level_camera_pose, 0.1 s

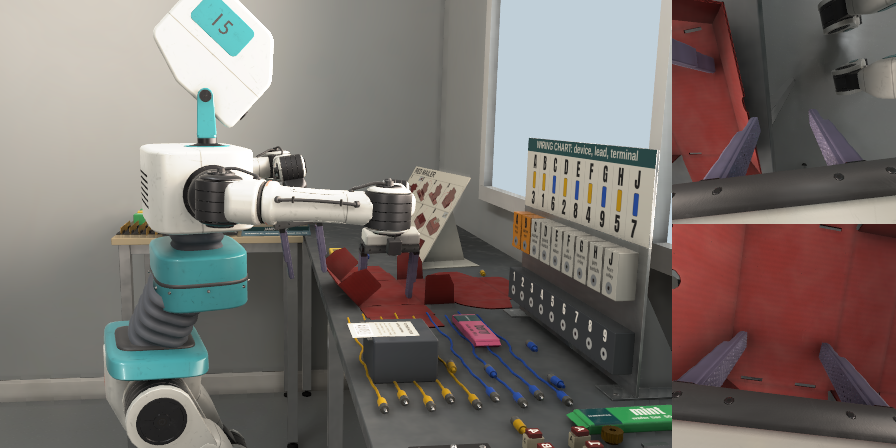R 123 427 1554, -4 97 24, 98 0 19, 106. L -69 386 1612, 15 99 4, -97 15 -20, 72. Base. Camera 444, 0 16 99, 100 -1 0
R531607639496597524598500519106 L483596653515599504403515480072 B500500500

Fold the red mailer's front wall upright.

R530611638495597523598500519106 L486592654510599502403510480072
